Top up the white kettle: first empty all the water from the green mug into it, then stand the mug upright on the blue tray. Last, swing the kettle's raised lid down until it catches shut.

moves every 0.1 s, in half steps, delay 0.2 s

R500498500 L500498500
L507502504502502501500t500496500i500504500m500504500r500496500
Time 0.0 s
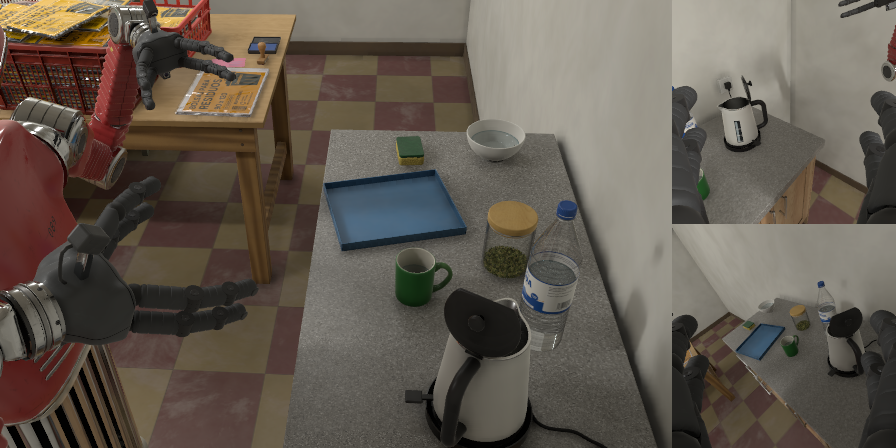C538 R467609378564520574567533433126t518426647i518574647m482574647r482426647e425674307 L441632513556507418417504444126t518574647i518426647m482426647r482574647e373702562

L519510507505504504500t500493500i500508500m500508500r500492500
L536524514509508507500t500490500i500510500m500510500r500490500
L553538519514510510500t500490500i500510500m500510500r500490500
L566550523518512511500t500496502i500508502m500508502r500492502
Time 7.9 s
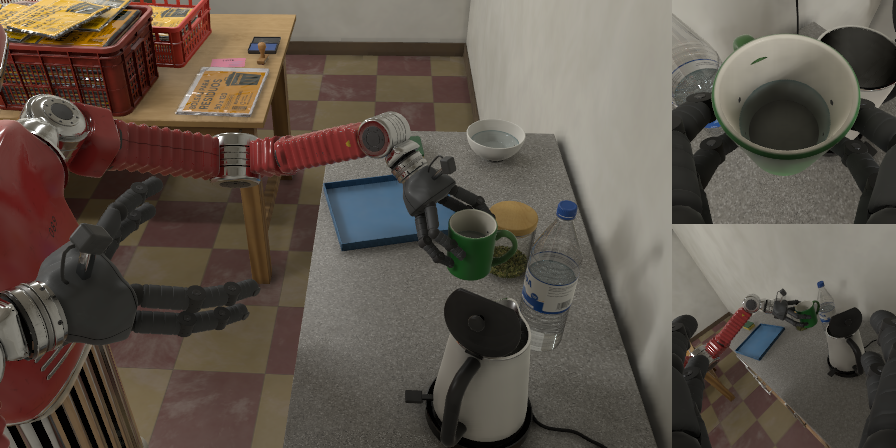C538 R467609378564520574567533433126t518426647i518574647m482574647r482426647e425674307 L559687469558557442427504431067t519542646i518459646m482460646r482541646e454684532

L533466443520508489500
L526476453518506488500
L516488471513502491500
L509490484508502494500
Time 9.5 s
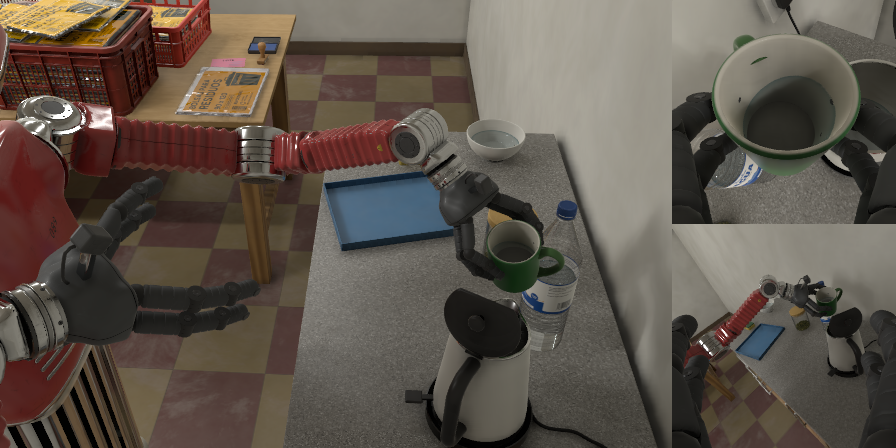C538 R467609378564520574567533433126t518426647i518574647m482574647r482426647e425674307 L570680453561564452422535447067t519542646i518459646m482460646r482541646e466672517

L503502490526516480500
L503502490524514480500
L500504492524514480500
L500502492522514481500
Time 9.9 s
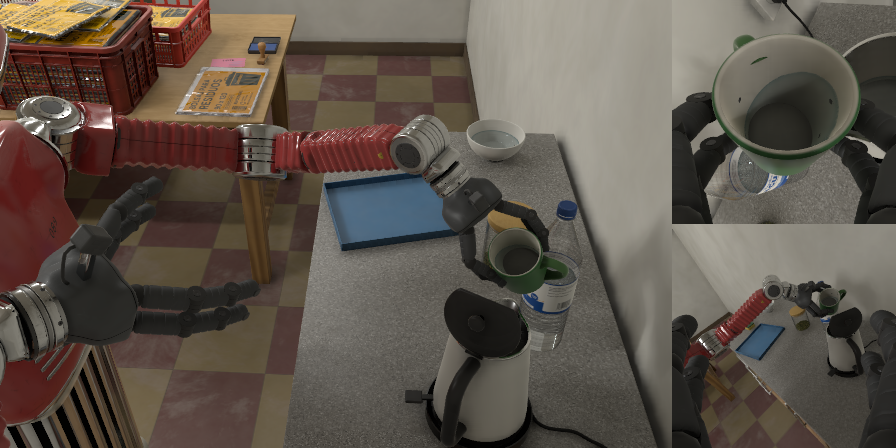C538 R467609378564520574567533433126t518426647i518574647m482574647r482426647e425674307 L572681451565564459424556468067t519542646i518459646m482460646r482541646e467670516

L502502494518512482500
L502500494515510483500e497510497
L499500496517510484500
L500496494517510484500
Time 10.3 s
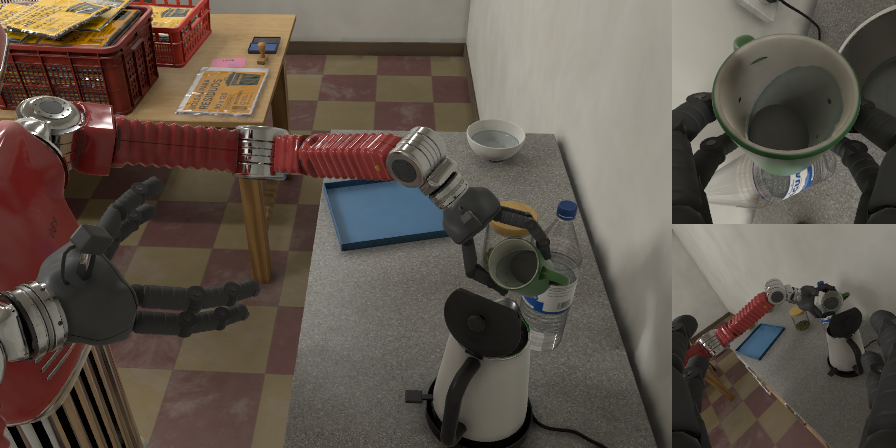C538 R467609378564520574567533433126t518426647i518574647m482574647r482426647e425674307 L573683450569561462430569483067t519542646i518459646m482460646r482541646e466671516

L500498494515510483500
L498496493515510483500
R496496501 L498496493515510483500
L498494493514512481500
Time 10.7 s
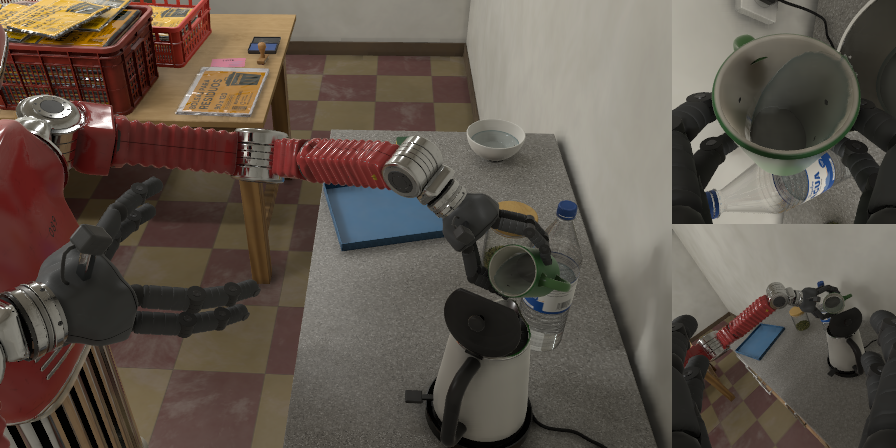C538 R467609378564520574567533433126t518426647i518574647m482574647r482426647e425674307 L573684449573557463437578497067t519542646i518459646m482460646r482541646e466672517

L496494493514512481500
L496492493513510483500
L496490491513510483500
L496492491514510481500
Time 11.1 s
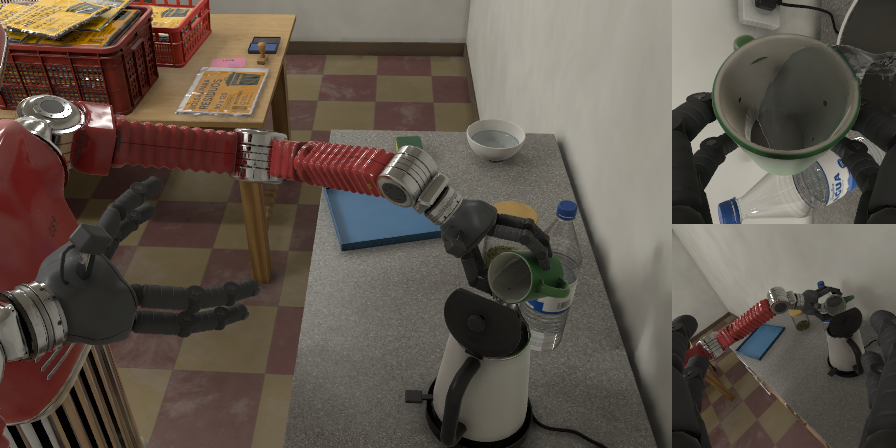C538 R467609378564520574567533433126t518426647i518574647m482574647r482426647e425674307 L574683447577552463447584508067t519542646i518459646m482460646r482541646e465672518

L494490492512510480500e498498514
L494490492512510480500e499490518
L493488494512510480500e497490518
L494490492512512480500e498490516
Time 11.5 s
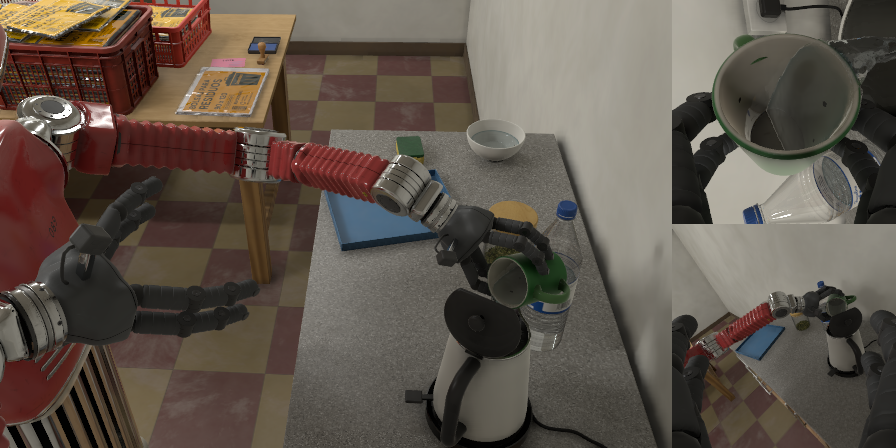C538 R467609378564520574567533433126t518426647i518574647m482574647r482426647e425674307 L573682445581545462459589520067t519542646i518459646m482460646r482541646e465673519

L492490492512512479500e497488520
L492490492512512479500e498494514
L490488491510512478500e497500512
L490488491511512476500e493510510
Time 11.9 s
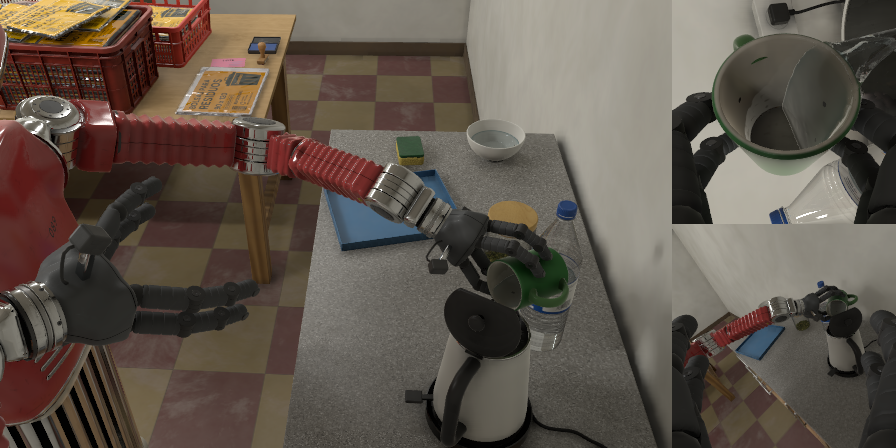C538 R467609378564520574567533433126t518426647i518574647m482574647r482426647e425674307 L573681443583537459475592531067t519542646i518459646m482460646r482541646e464670523

L488486490512512472500
L490488491512514472500
L490488491511514474500
L491492495507510481500
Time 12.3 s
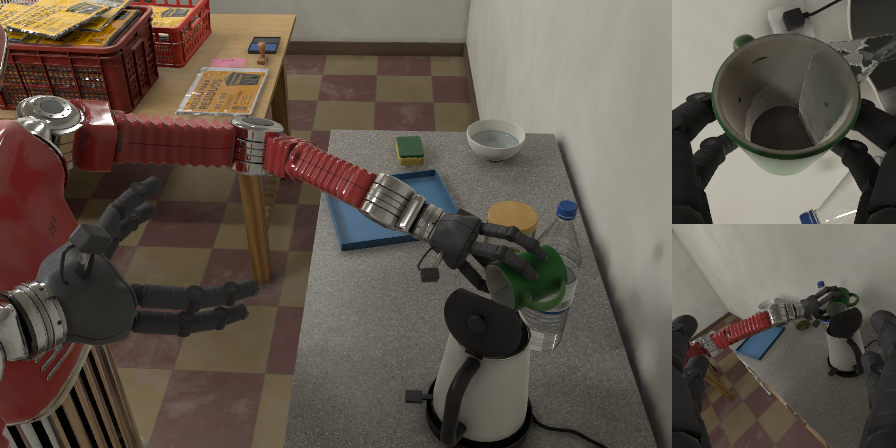C538 R467609378564520574567533433126t518426647i518574647m482574647r482426647e425674307 L571679441585525454495591540067t519542646i518459646m482460646r482541646e463672525

L493492496504506487500
hold
hold
hold
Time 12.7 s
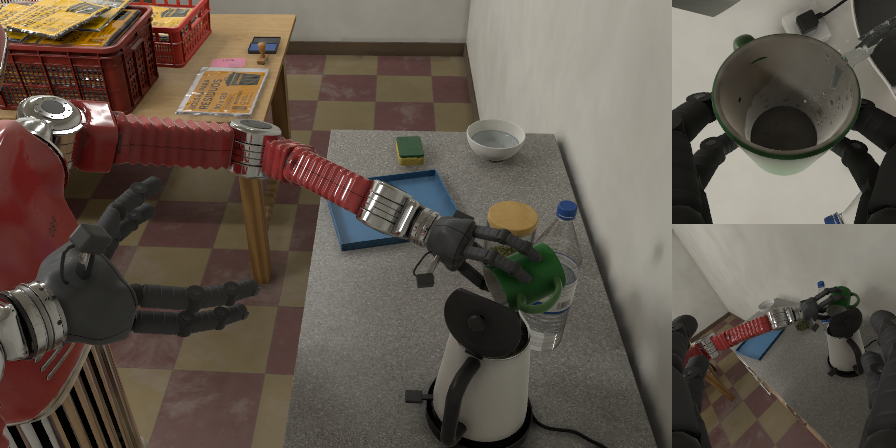C538 R467609378564520574567533433126t518426647i518574647m482574647r482426647e425674307 L570678440585517449509589545067t519542646i518459646m482460646r482541646e462674527

hold
hold
hold
hold
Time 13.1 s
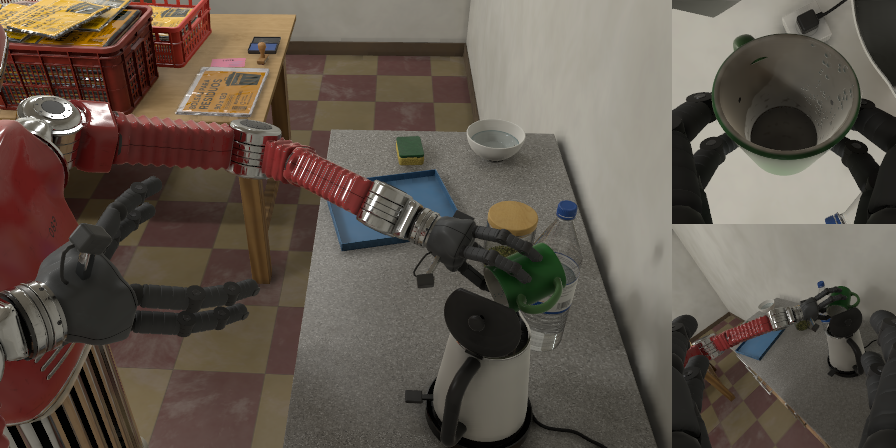C538 R467609378564520574567533433126t518426647i518574647m482574647r482426647e425674307 L570678440585517449509589545067t519542646i518459646m482460646r482541646e462674527

hold
hold
hold
hold
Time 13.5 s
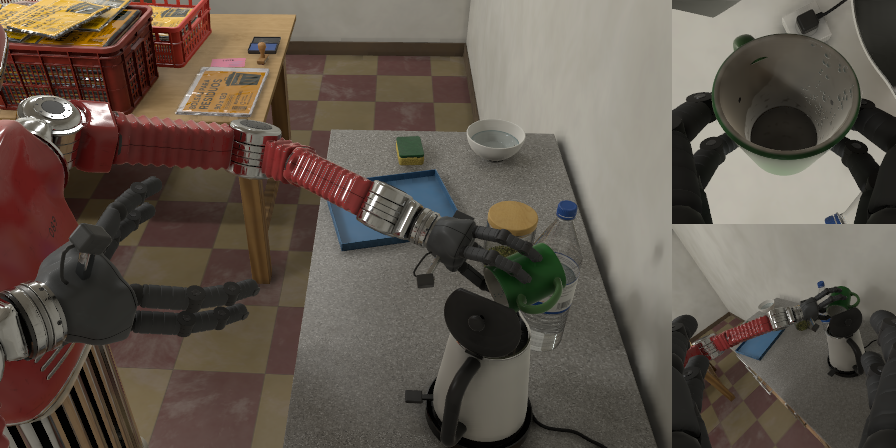C538 R467609378564520574567533433126t518426647i518574647m482574647r482426647e425674307 L570678440585517449509589545067t519542646i518459646m482460646r482541646e462674527

hold
hold
L498494501499496502500
L497494503499492504500
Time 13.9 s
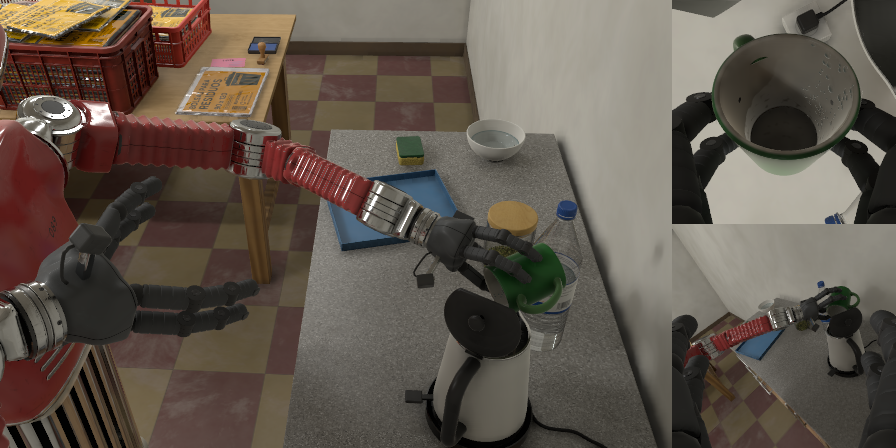C538 R467609378564520574567533433126t518426647i518574647m482574647r482426647e425674307 L570678440585517449509589545067t519542646i518459646m482460646r482541646e462674527

L495496503497490503500
L495496503497488503500
L493488494495490503500e494542469
L494484490495490503500e483578441
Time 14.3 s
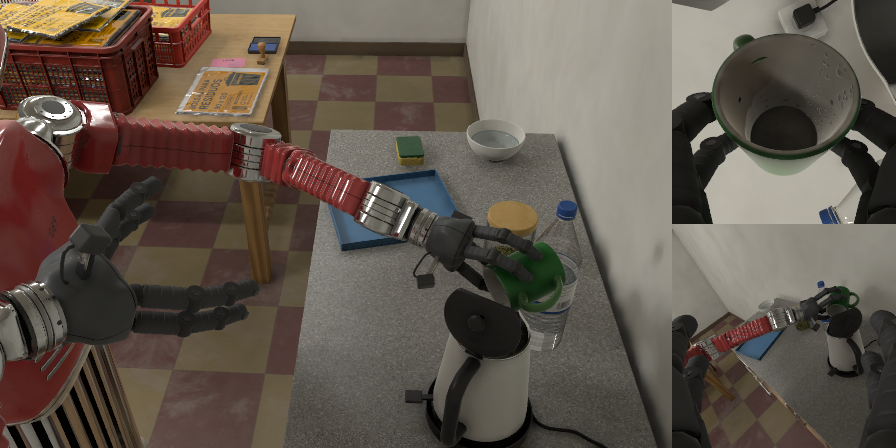C538 R467609378564520574567533433126t518426647i518574647m482574647r482426647e425674307 L570678441587519455503590544067t519542646i518459646m482460646r482541646e461676525

L496498505496488507500e471598425
L499504518497488510500e476568444
L498498514495490511500e499512483
L500488506495490509500e522448531
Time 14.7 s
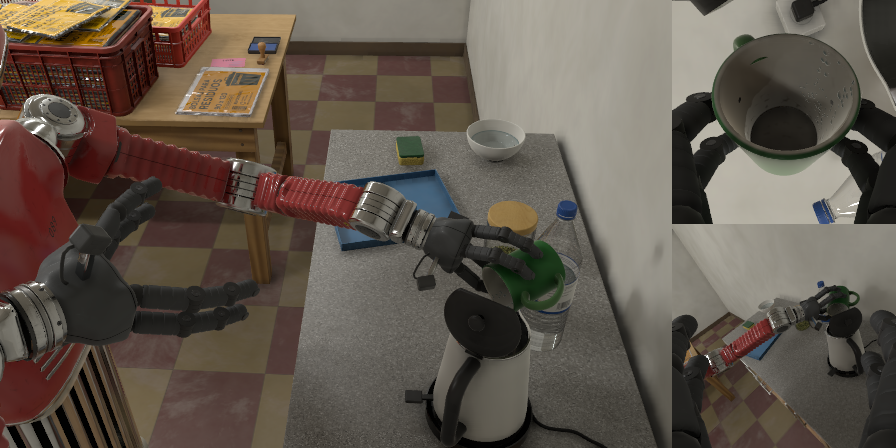C538 R467609377564520574567533433126t518426647i518574647m482574647r482426647e425674307 L570678441589522460496591541067t519542646i518459646m482460646r482541646e458689516

L500492508496490507500e524438542
L499496512496492507500e513460527
L497492520487486515500e508472515
L495484534479478523500e512462518
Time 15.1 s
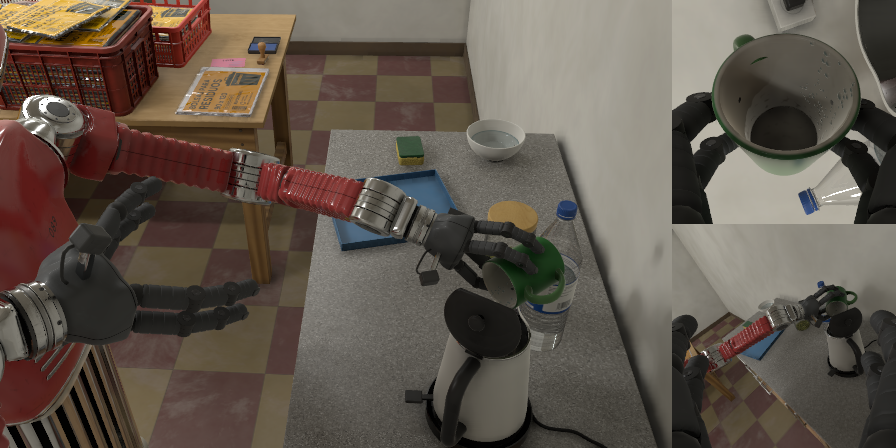C538 R467609378564520574567533433126t518426647i518574647m482574647r482426647e425674307 L570678443590527466487592538067t519542646i518459646m482460646r482541646e460684518

L490484557475476524500e502468536
L482488578471478523500
L479490590470480519500
L475488595470480517500
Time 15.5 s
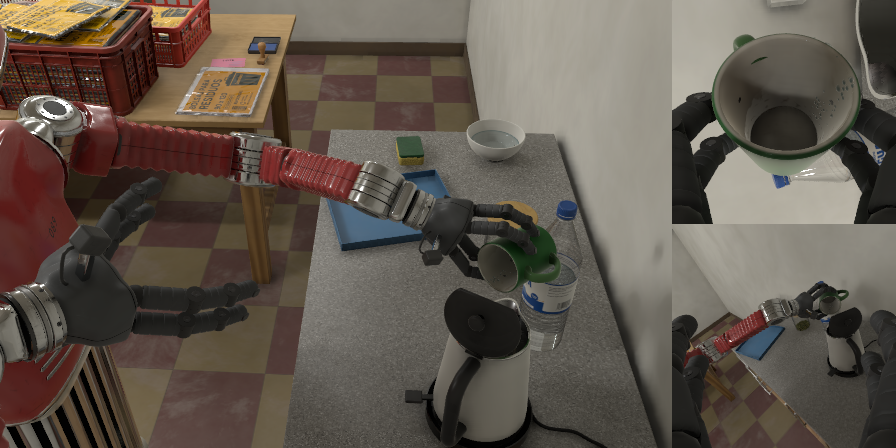C538 R467609378564520574567533433126t518426647i518574647m482574647r482426647e425674307 L569676454590537475467593517067t519542646i518459646m482460646r482541646e461677526

L475490595471480515500
L475492595469480514500
L475496597469478514500
L475498597471478515500e464508548
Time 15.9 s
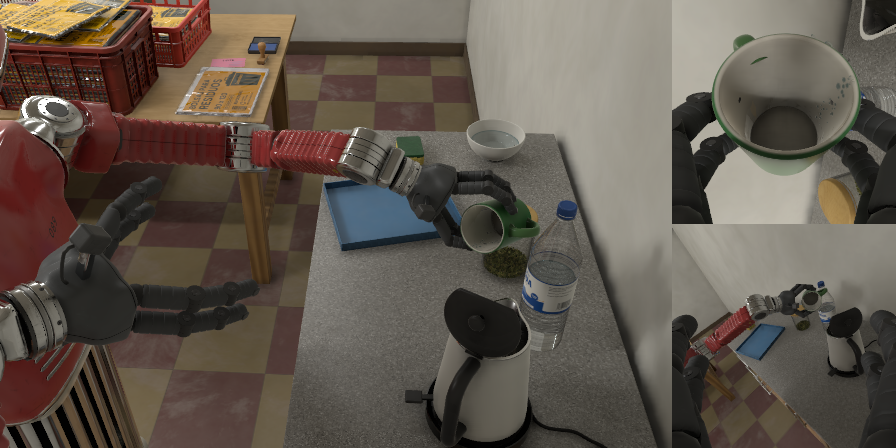C538 R467609378564520574567533433126t518426647i518574647m482574647r482426647e425674307 L564675474588542479455589491067t519542646i518459646m482460646r482541646e454678538

L477502597471480515500e460508547
L476508599471480515500
L475512603468478516500
L473518603470480517500
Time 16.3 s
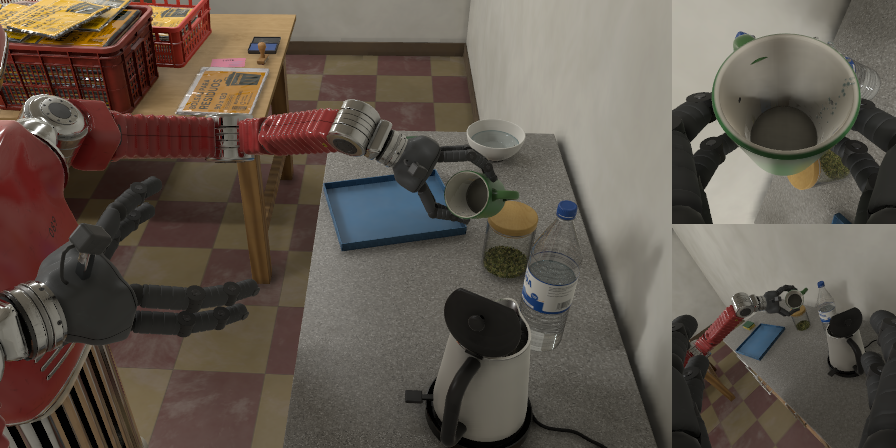C538 R467609378564520574567533433126t518426647i518574647m482574647r482426647e425674307 L560676492586547482450580468067t519542646i518459646m482460646r482541646e448680546

L473524603471480515500
L475530605471480515500
L473536605471480515500
L475538603471480515500e450500536
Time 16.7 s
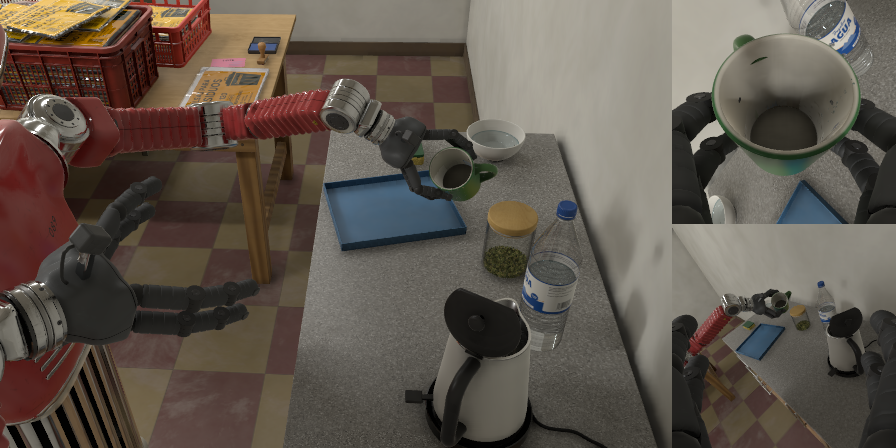C538 R467609378564520574567533433126t518426647i518574647m482574647r482426647e425674307 L554682514583553484448565444067t519542646i518459646m482460646r482541646e438679556

L474544599473480513500
L475550597475482514500
L477554597475482514500
L477556595476482512500i501563466m501563466r501435465
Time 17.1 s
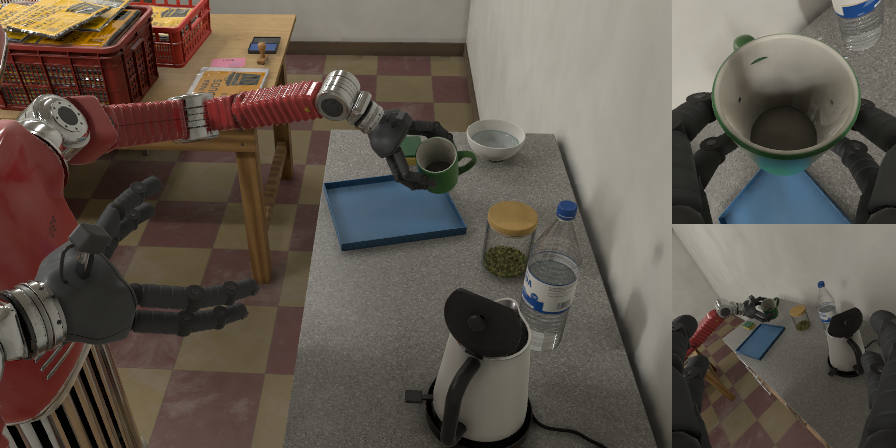C538 R467609378564520574567533433126t518426647i518574647m482574647r482426647e425674307 L549693538579559484452544424067t519542646i518459646m482460646r482541646e425678566

L477558591476482512500
L476562593478482512500
L476564593478484512500i501563466m501563466r501435465
L477564589478484511500i501563466m501563466r501435465
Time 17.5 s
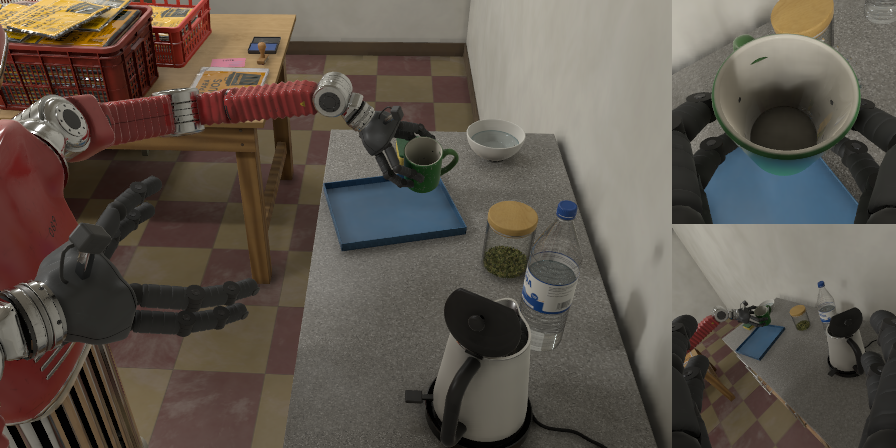C538 R467609378564520574567533433126t518426647i518574647m482574647r482426647e425674307 L544706558576563483460524412067t519542646i518459646m482460646r482541646e418678570

L480562588478484511500i501563466m501563466r501435465e498520491
L479566583478484511500i501563466m501563466r501435465
L482572565483488510500i501563466m501563466r501435465
L487574546490492507500i501563466m501563466r501435465
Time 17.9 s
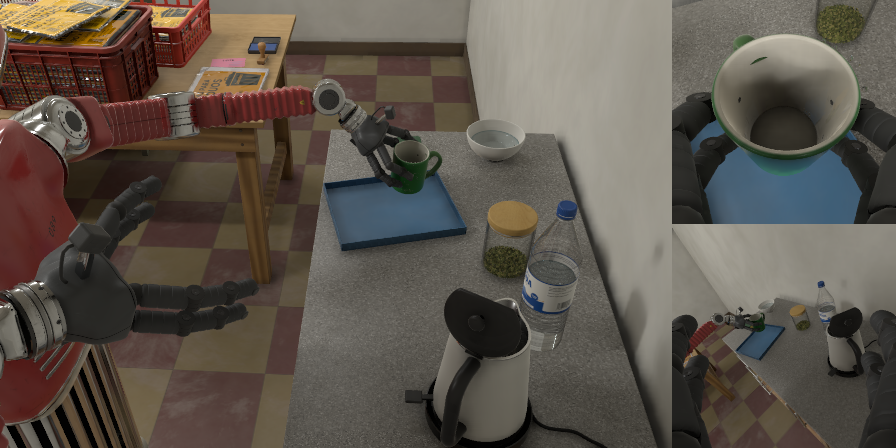C538 R467609378564520574567533433126t518426647i518574647m482574647r482426647e425674307 L539721576572566480468506405067t519542646i518459646m482460646r482541646e417681569

L493568525495494503500i501563466m501563466r501435465
L497552510i501563466m501563466r501435465
L498536501500498500500i501563466m501563466r501435465
L498520501500500500500t500467491i501549481m501549481r501449481
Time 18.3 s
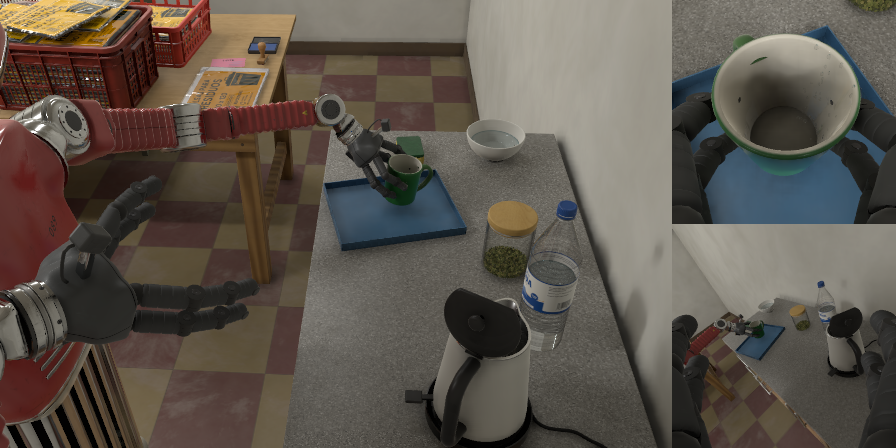C538 R467609378564520574567533433126t518426647i518574647m482574647r482426647e425674307 L538735583571567479472500404067t519542646i518459646m482460646r482541646e419685565

Lt500490499i500516498m500516498r500484498
L498498499t500501500i500500501m500500501r500500501
Lr500501500
Li500501500m500500499
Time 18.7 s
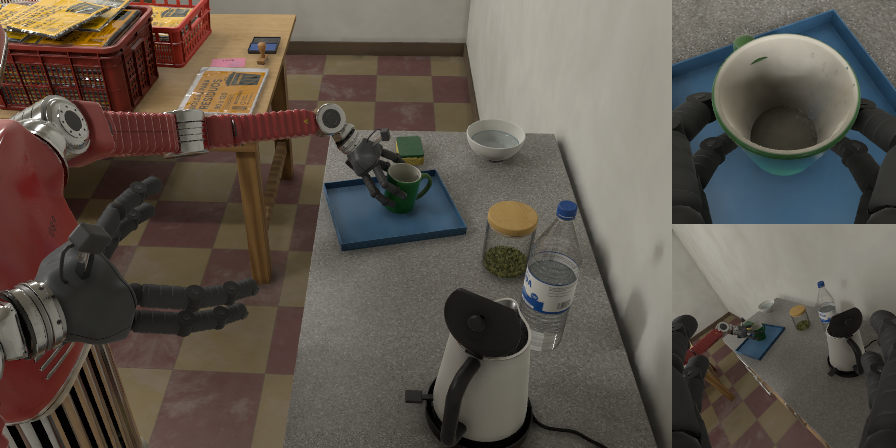C538 R467609378564520574567533433126t518426647i518574647m482574647r482426647e425674307 L538739583571567479472500404070t519544646i518458647m482458647r482543647e421687563

L498496499t500501500i500501500m500500499
Lt500503500i500498500m500498500r500502500
Lt500507500i500493499m500492500r500506500
Lt500507500i500491499m500490500r500509500
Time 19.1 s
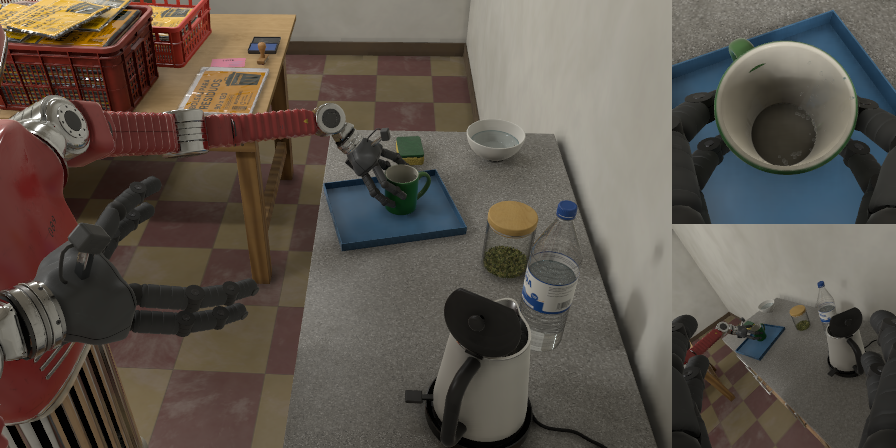C538 R467609378564520574567533433126t518426647i518574647m482574647r482426647e425674307 L538739583571567479472500404073t519546646i518457647m482457646r482545646e421687563

Lm500493500r500506500
Lm500497500
Li500499500
hold
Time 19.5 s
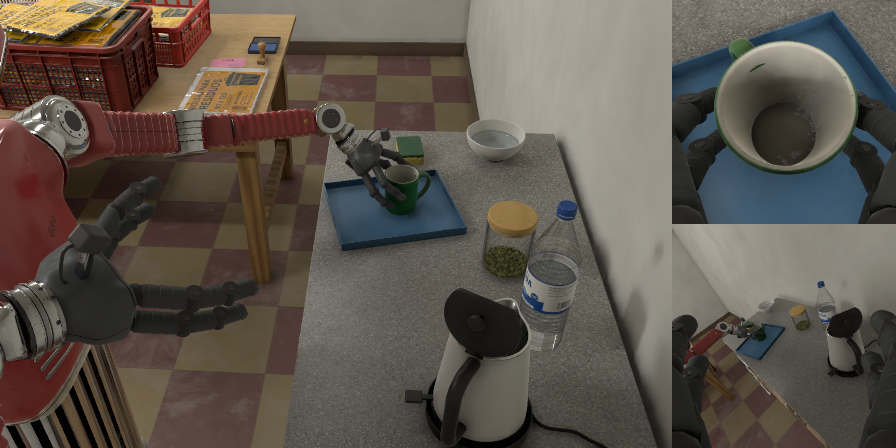C538 R467609378564520574567533433126t518426647i518574647m482574647r482426647e425674307 L538739583571567479472500404088t519552646i518448646m482448647r482552647e421687563

Lt500500501
hold
hold
L498496501
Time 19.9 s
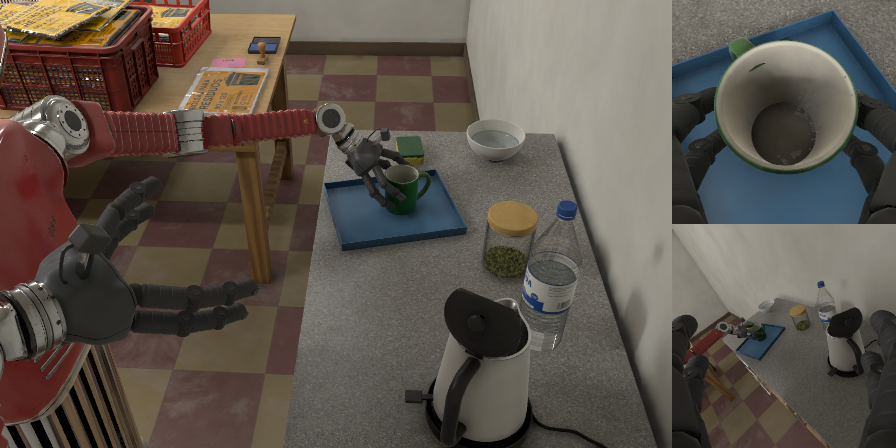C538 R467609378564520574567533433126t518426647i518574647m482574647r482426647e425674307 L538739583571567479472500404089t519553647i518448646m482448647r482552647e421687563

L491486502t500503500i500496501m500496500r500504500
L484472506t500505500i500494501m500494500r500506500
L468448510i500495500
L454430508t500496500i500502500m500502500r500498500
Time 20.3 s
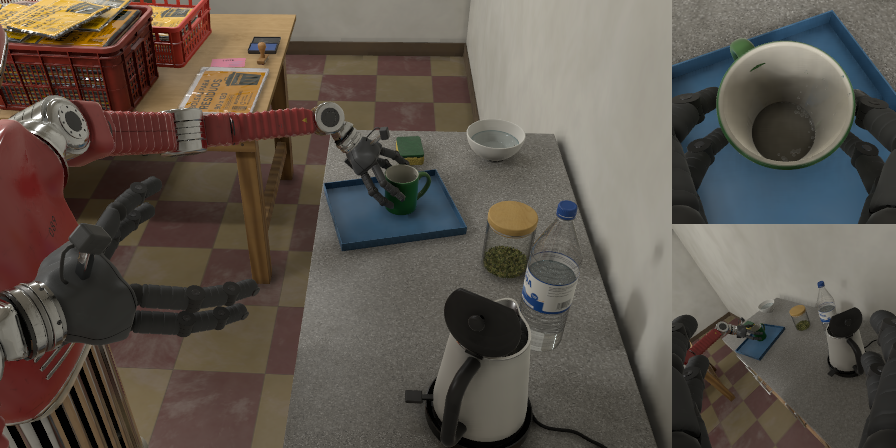C538 R467609378564520574567533433126t518426647i518574647m482574647r482426647e425674307 L536737583571567480472500404095t519555647i518444647m482445647r482555647e418686565

L453416489t500491500i500507500m500508500r500492500
L462418458498504499500t500488500i500510500m500511500r500489500
L477428425t500491500i500511500m500511500r500489500e461458528
L492440404500506500500i500511500m500511500r500489500e476466518
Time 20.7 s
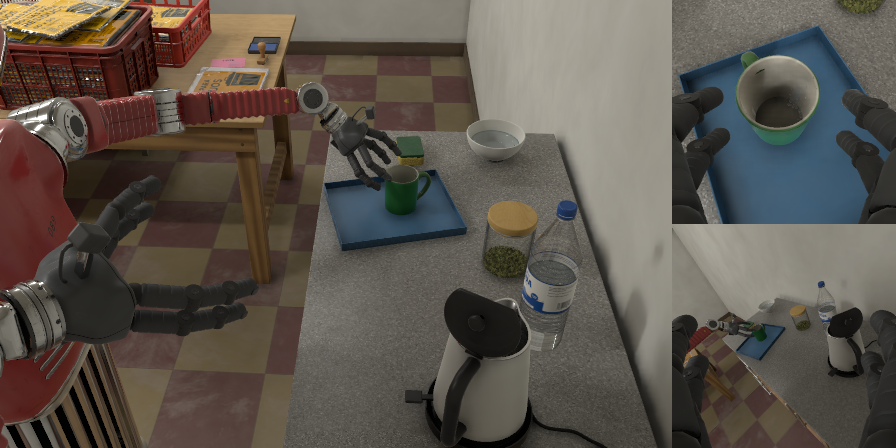C538 R467609378564520574567533433126t518426647i518574647m482574647r482426647e425674307 L529723582571567480473500404087t519550647i518447647m482448647r482552647e409679573

L496448395t500497500i500511500m500511500r500489500
L494450395499506498500t500496500i500512500m500512500r500488500
L492450394t500494500i500511500m500506500r500495500
L490454395498504499500t500492500i500505500m500505500r500495500
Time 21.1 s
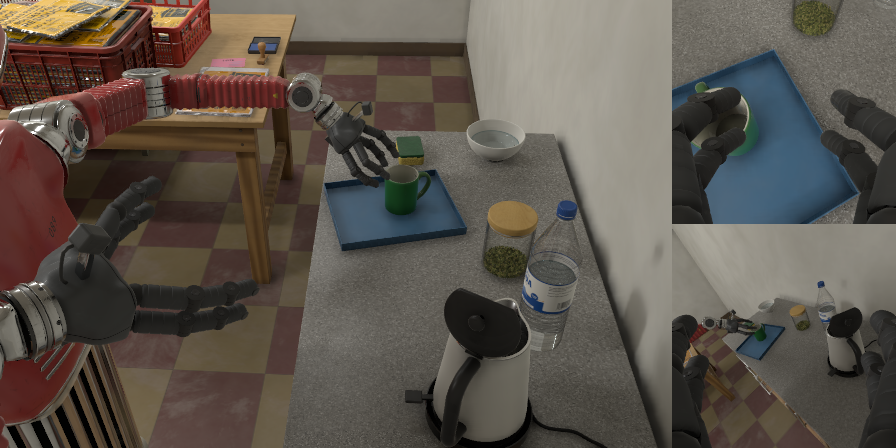C538 R467609378564520574567533433126t518426647i518574647m482574647r482426647e425674307 L527711562571567478470500405066t519542647i518461647m482462647r482538647e403671578

L489456397498506499500t500495500i500504500m500504500r500496500
L489456393t500495500
L489458393501504498500t500496499i500506499m500505499r500495499
L487458392501506498500t500487497i500517496m500517496r500483496
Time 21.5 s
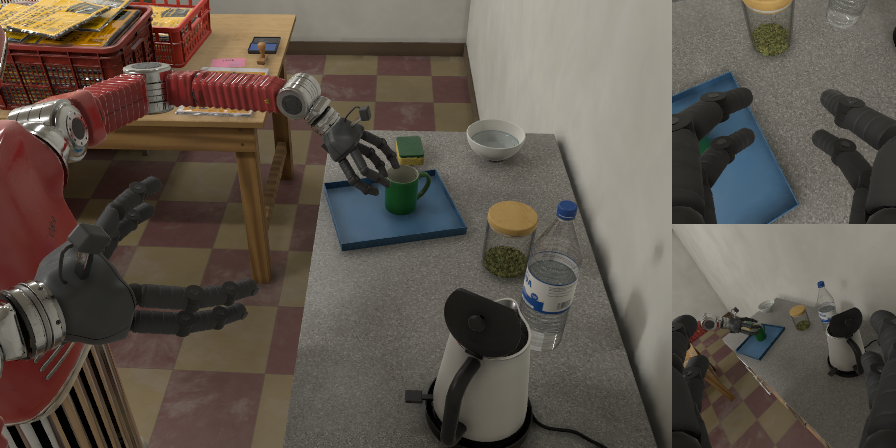C538 R467609378564520574567533433126t518426647i518574647m482574647r482426647e425674307 L524701537571566474466500406049t519534647i518469647m482469647r482531647e405669578

L487458392t500499500i500501500m500501500r500499500
L488460395498506499500t500501501i500494501m500495501r500505501
L489464393
L487464390500506500500e560542457
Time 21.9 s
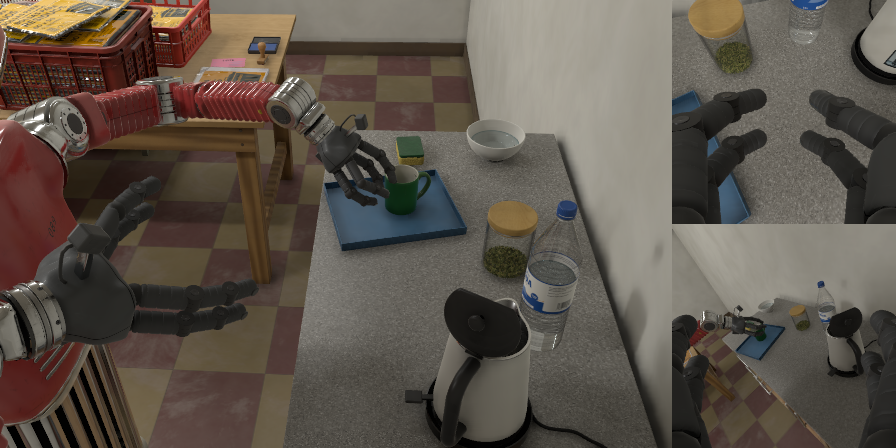C538 R467609378564520574567533433126t518426647i518574647m482574647r482426647e425674307 L522693515570565472463500407039t519529646i518474646m482474646r482526646e413675573

R498498499 L487464390501506498500e567540448
L487464390
L489466391498504499500
L490468389498506499500
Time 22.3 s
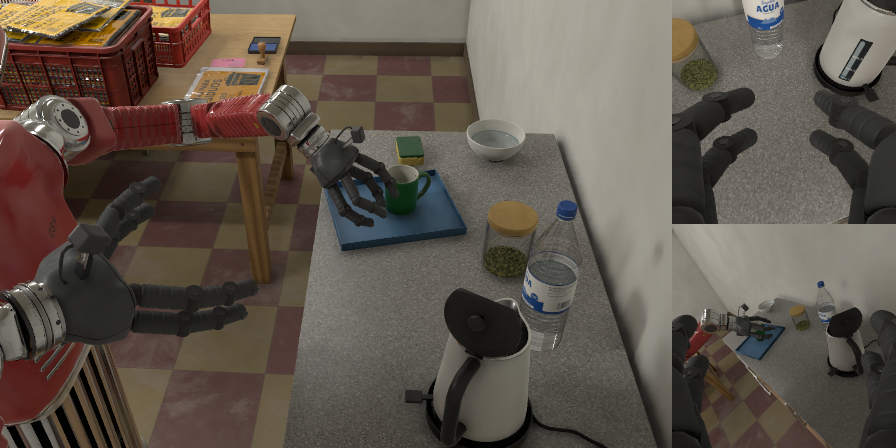C538 R467609378564520574567533433126t518426647i518574647m482574647r482426647e425674307 L520686492570565470460501408044t519530647i518470647m482470646r482530646e427683562

L492470388501506498500
L496472389501506498500
L497474391500506500500
L500476390500506500500e563504410
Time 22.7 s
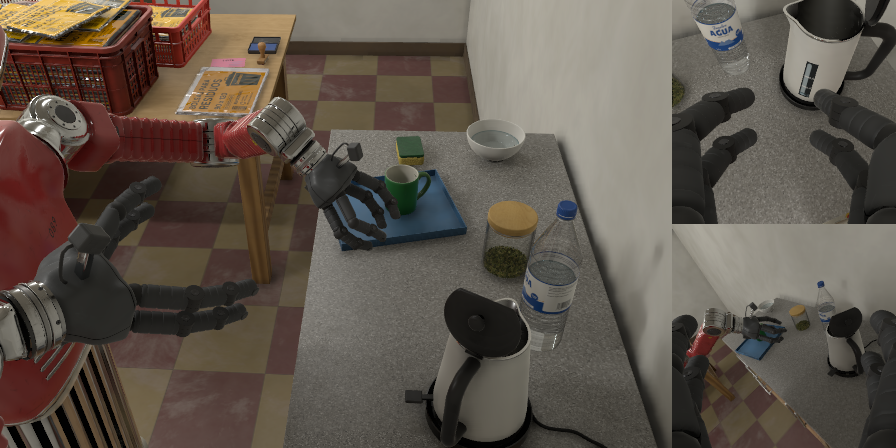C538 R467609378564520574567533433126t518426647i518574647m482574647r482426647e425674307 L519680469569564468457501410044t519530647i518470647m482470646r482530646e443686547

L505476387500508500500e560500405
L510480389498508499500e553494409
L518484391499506498500e546490411
L526486393499508498500e540486409
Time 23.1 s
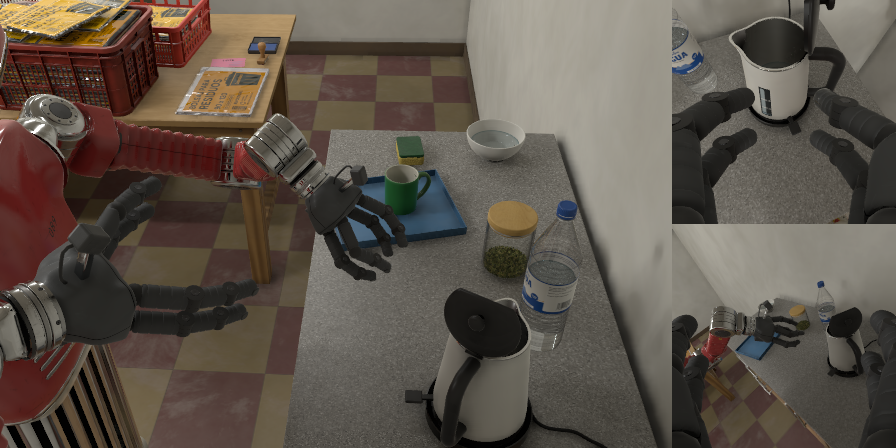C538 R467609378564520574567533433126t518426647i518574647m482574647r482426647e425674307 L520676448568565465453501412044t519530647i518470647m482470646r482530646e453686532

L531490403501508498500e531486419
L538496417501508498500
L545502429500506500500
L548504441498506499500
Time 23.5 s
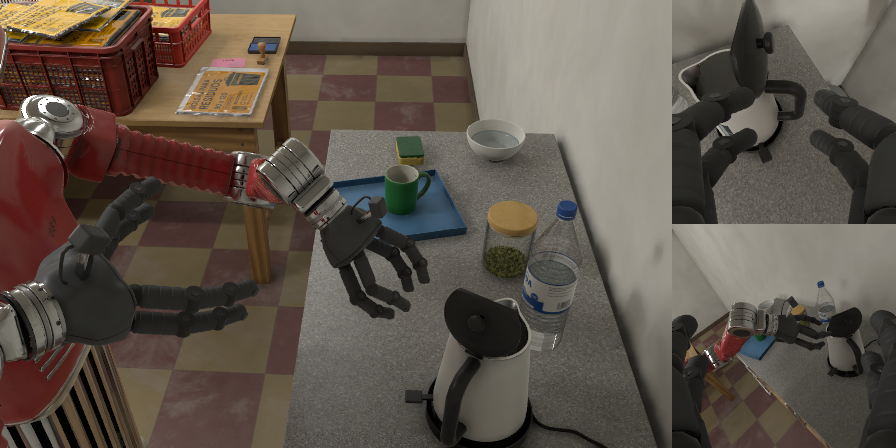C538 R467609377564520574567533433126t518426647i518574647m482574647r482426647e425674307 L527674424566564461448502415044t519530647i518470647m482470646r482530646e463682510

L540504455
L525502472499504498500
L511500489
hold
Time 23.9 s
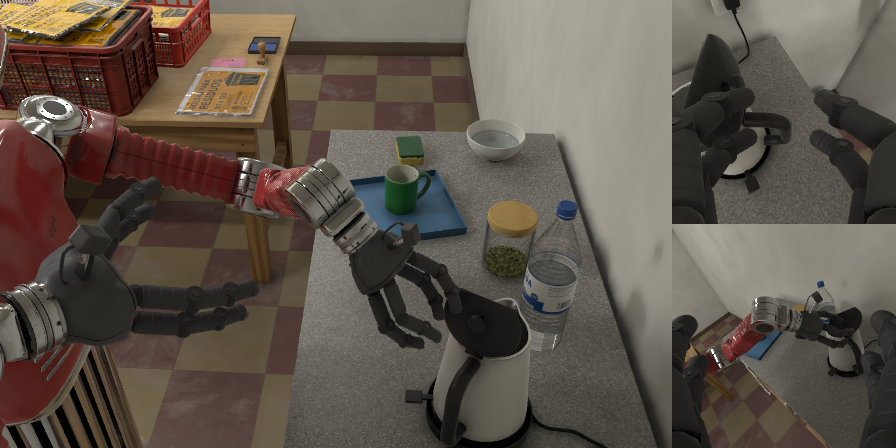C538 R467609377564520574567533433126t518426647i518574647m482574647r482426647e425674307 L535676414565564459445501416044t519530647i518470647m482470646r482530646e465680503

L499496502500500500500
hold
hold
L504500509
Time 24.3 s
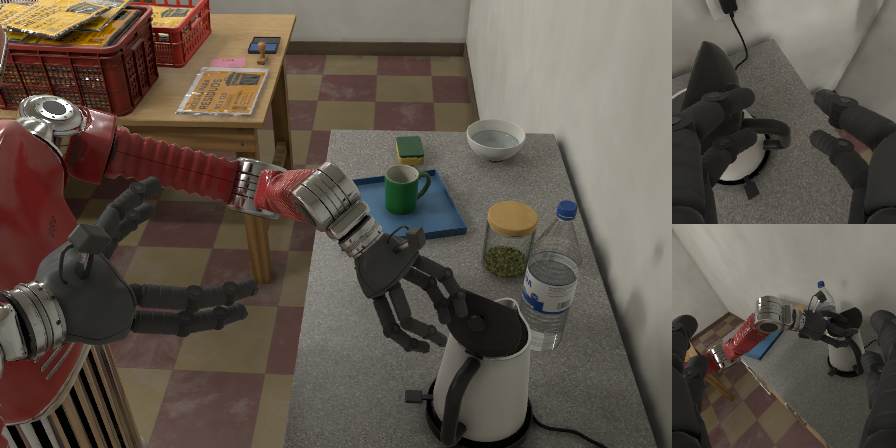C538 R467609378564520574567533433126t518426647i518574647m482574647r482426647e425674307 L536676413565564458444502417044t519530647i518470647m482470646r482530646e466679501

L509500519
L519502530
L523500536500498500500
L530500542498496501500
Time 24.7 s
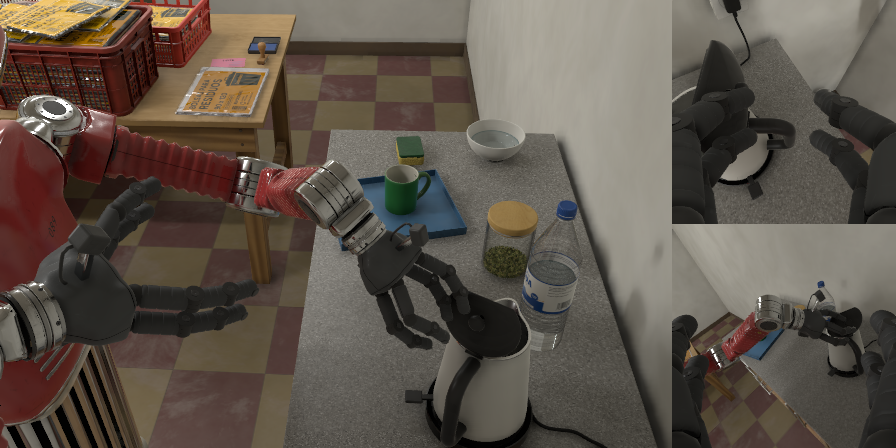C538 R467609378564520574567533433126t518426647i518574647m482574647r482426647e425674307 L538676416565564458444502417044t519530647i518470647m482470646r482530646e466679503

L535498545496496501500e496504522
L543510554493494502500e492510523
L544522556493494502500e489514524
L541536553495492503500
